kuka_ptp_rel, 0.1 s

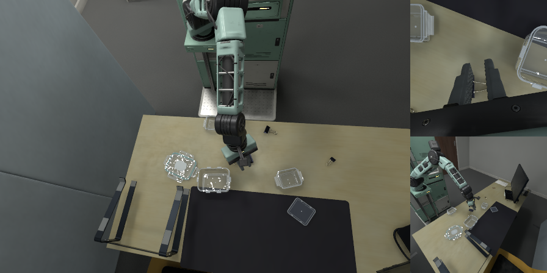R joints -35 48 -26 83 43 37 133, 843 119 99, 30 21 -93, 58 -82 0, 19. Torso joints 561. Camera 1060 143 908, -36 -21 -91, -15 97 -17

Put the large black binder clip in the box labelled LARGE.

PTP_REL {A1 -2.26, A2 -1.28, A3 -0.89, A4 3.87, A5 0.77, A6 -2.73, A7 2.35}
GRIP(18.6)
